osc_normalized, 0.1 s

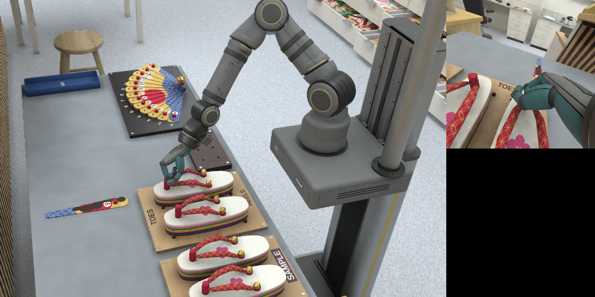R 490 -5 64, 1 47 -88, 99 -14 -7, 0, tips 29 54 85, 17 35 54, 5 34 54. Base. Camera 733 1031 984, -27 -75 -60, -95 31 5

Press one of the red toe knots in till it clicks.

[0.000, 0.003, 0.054, -0.006, -0.003, 0.003, 1.00, 0.000, 0.000, 0.000, 0.000, 0.000, 0.000, 0.000, 0.000, 0.000, 0.000, 0.000, 0.000]
